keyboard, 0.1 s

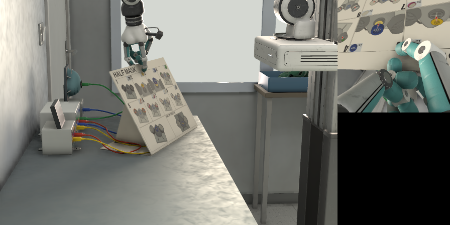R -96 263 1915, 12 97 22, -99 13 -1, 23, tips 0 32 90, 21 -10 149, 8 13 146, 7 -8 129, 18 4 106. Base. Camera 515, 0 22 98, 100 -1 0

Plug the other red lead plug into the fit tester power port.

> z7 index 1 1 0
